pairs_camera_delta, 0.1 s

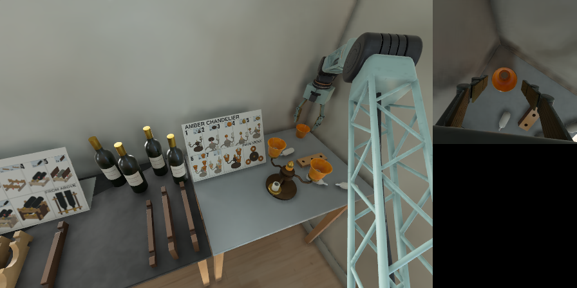R 551 -132 1104, -1 74 68, 69 50 -53, 102. Base. Camera 780, 0 -72 -69

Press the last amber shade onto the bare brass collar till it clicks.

position x=+0 y=+1 z=+2 rotation rx=+0.9 ry=+0.2 rz=-0.2 | base forward=+0 left=+0 turn_left=+0.0
